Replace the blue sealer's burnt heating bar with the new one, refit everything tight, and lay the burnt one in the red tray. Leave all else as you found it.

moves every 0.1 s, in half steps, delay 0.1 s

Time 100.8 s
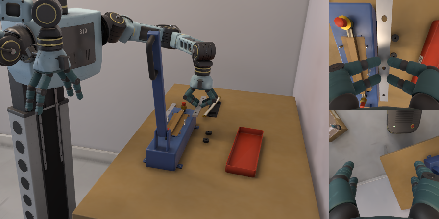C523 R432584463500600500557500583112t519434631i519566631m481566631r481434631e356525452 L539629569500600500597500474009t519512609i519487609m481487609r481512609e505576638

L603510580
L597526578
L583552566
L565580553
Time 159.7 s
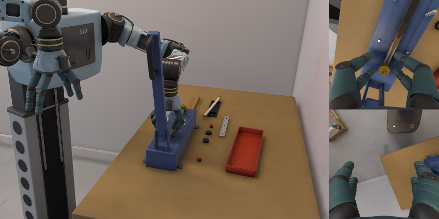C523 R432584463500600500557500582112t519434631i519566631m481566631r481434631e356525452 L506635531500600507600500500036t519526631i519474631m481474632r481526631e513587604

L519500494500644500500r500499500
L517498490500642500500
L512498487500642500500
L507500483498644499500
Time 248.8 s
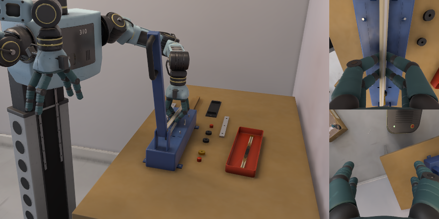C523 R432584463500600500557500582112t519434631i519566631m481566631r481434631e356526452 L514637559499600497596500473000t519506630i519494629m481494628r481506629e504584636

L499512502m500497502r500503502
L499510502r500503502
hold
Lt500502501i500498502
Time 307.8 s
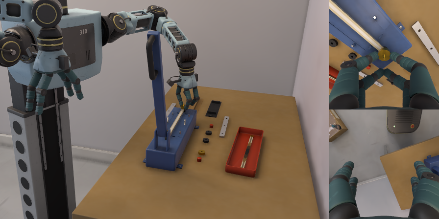C523 R432584463500600500557500582112t519434631i519566631m481566631r481434631e356526452 L527636593508600505451500587018t519517630i519483631m481494627r481505626e491558656

hold
L497494500t500490496i501517493m500506497r500494497
L496492502500492500500t500497499i500506498m500502499r500498499
L492492507500454500500t500501500i500499500m500499500r500501500
L487494511500408500500t500503500i500497500m500497500r500503500
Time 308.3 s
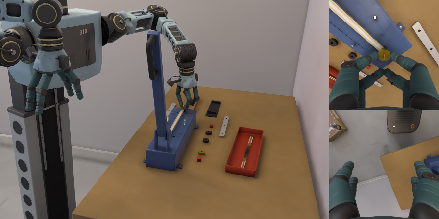C523 R432584463500600500557500582112t519434631i519566631m481566631r481434631e356526452 L527636593508600504450500586019t519518630i519482631m481494627r481506627e490558657

L483494513500376500500t500505500i500496499m500495500r500505500
L480498510499364502500t500506500i500496499m500489502r500511502
L480500507500362500500t500503500i500497500m500488503r500512503
L479500502500362500500m500490503r500511503
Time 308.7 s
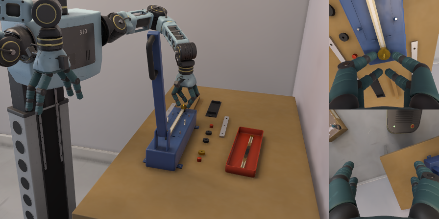C523 R432584463500600500557500583112t519434631i519566631m481566631r481434631e356526452 L525635595504600508408500540029t519523631i519478631m481488627r481511627e491558657

L478500499500362500500m500493502
L479498495500362500500r500505501
L481498491500360500500m500497501r500503501
L482498487500360500500
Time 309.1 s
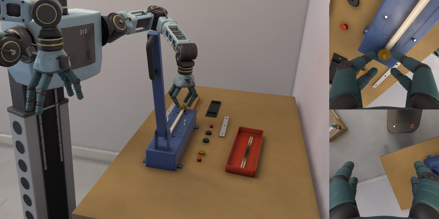C523 R432584463500600500557500582112t519434631i519566631m481566631r481434631e356526452 L521635595496600508409500458032t519524631i519476631m481478630r481522630e491558656

L486500485500362500500r500501501
L490500483500362500500
L494498481500362500500
L497498480500360500500
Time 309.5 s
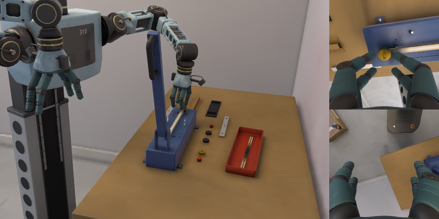C523 R432584463500600500557500582112t519434631i519566631m481566631r481434631e356526452 L519635592491600503471500404032t519524631i519476631m481477631r481524631e491558656

L503498480498360499500
L506500482498362499500
L511500485500362500500
L514498488500362500500
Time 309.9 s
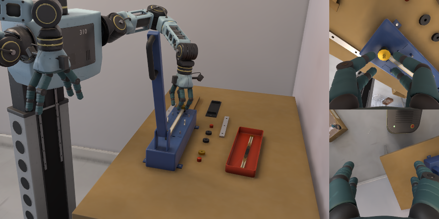C523 R432584463500600500557500582112t519434631i519566631m481566631r481434631e356526452 L519635588492600495553500415032t519524631i519476631m481476631r481524631e490558657

L517498490500362500500
L518498493498362499500
L518500499500360500500
L518498503500360500500
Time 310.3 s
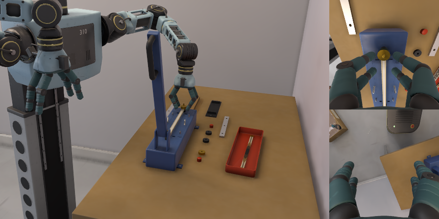C523 R432584463500600500557500582112t519434631i519566631m481566631r481434631e356526452 L522635586498600491598500482032t519524631i519476631m481476631r481524631e490557657

L517498507500360500500
L515498511498362499500
L512500514498362499500
L510500517500362500500
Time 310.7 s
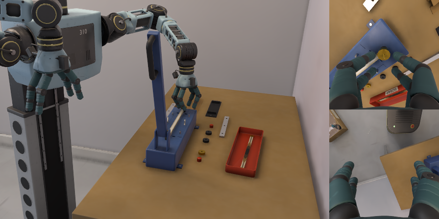C523 R432584463500600500557500582112t519434631i519566631m481566631r481434631e356526452 L526635587505600493578500562032t519524631i519476631m481476631r481524631e490557657

L505502521500360500500
L503504520500368500500
L499502514500408500500
hold
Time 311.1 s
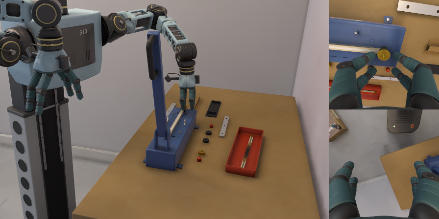C523 R432584463500600500557500582112t519434631i519566631m481566631r481434631e356526452 L527635591509600500506500600032t519524631i519476631m481476631r481524631e490557657

L498500503500486500500
hold
hold
Lt500496501i500505500m500505500r500495500
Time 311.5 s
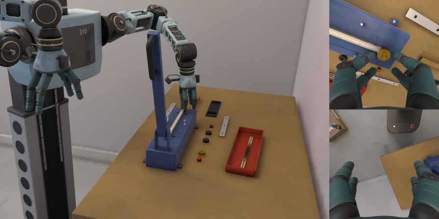C523 R432584463500600500557500582112t519434631i519566631m481566631r481434631e356526452 L528636592509600501486500599032t519524631i519476631m481476631r481524631e491558656

hold
Lt500496500i500505500m500505500r500495500
Lt500494500i500505500m500505500r500495500
Lt500496499i500505499m500504499r500495499
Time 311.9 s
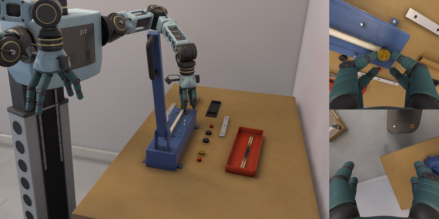C523 R432584463500600500557500582112t519434631i519566631m481566631r481434631e356526452 L528636592509600501486500599024t519520631i519480631m481481631r481519631e491558656

L498500499500508500500t500488496i500519493m500517493r500483493
L498500493500546500500t500481490i500530484m500527485r500473485
L498498486500590500500t500481491i500530484m500524487r500476487
L493498482500624500500t500481492i500529486m500516492r500484492
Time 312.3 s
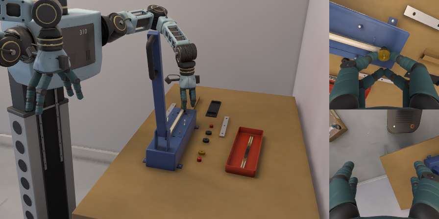C523 R432584463500600500557500582112t519434631i519566631m481566631r481434631e356526452 L528636591509600500501500600018t519517630i519482631m481495626r481505626e491558656

L489498482498636499500t500480492i500531484m500517491r500483491
L485498484500638500500i500530485
L482498487500638500500t500482493i500529486m500515492r500485492
L480498490500640500500t500483493i500526488m500513493r500487493
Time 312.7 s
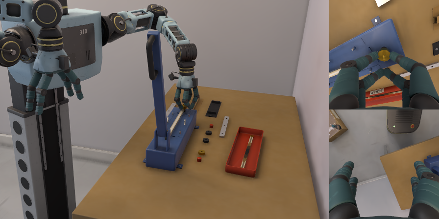C523 R432584463500600500557500582112t519434631i519566631m481566631r481434631e356526452 L526636588506600494573500568018t519517630i519483631m481495627r481505627e490557657

L478498493500640500500t500484494i500525489m500511494r500488494
L478498499500640500500t499485495i500523490m500510495r500490495
L478498503500638500500t499486495i500522491m500509496r500491496e502508501
L480498507500638500500i500521491m500508496e500506500
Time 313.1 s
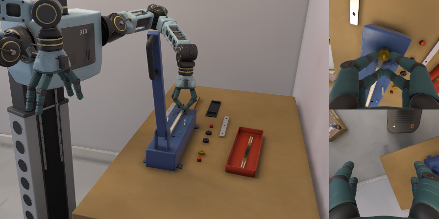C523 R432584463500600500557500582112t519434631i519566631m481566631r481434631e356526452 L523636586499600491600501490018t519517631i519482631m481494627r481506627e491557656

L480498510500640500500t500487496i500520492m500507497r500493497e502508501
L482498514500640500500t501488496i500519493m500506497r500494497e501504498
L485498517500640500500t501489496i500518493m500505498r500495497e500504503
L490498520500638500500t500490496i500517494m500504498r500496498e500504503
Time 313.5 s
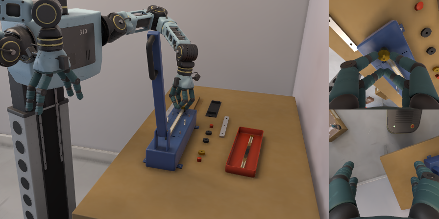C523 R432584463500600500557500582112t519434631i519566631m481566631r481434631e356526452 L519636588492600495559500419019t519517631i519482631m481494627r481506627e491558656

L495498521500634500500t499490497i500516495m500503499r500497499
L500500497500480500500i500515495
L501500491500434500500i500515494
hold
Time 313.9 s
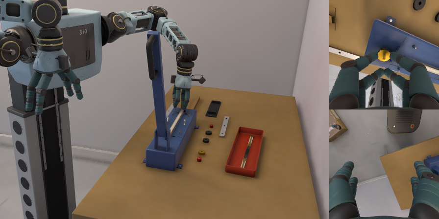C523 R432584463500600500557500582112t519434631i519566631m481566631r481434631e356526452 L519636590491600498524500403019t518517631i519482631m481494628r481507628e491559656

hold
L497498500
L496498502500508500500t501492497i499513495m500501499r500498499
L496498509498548499500t501493498i499512496r500499500
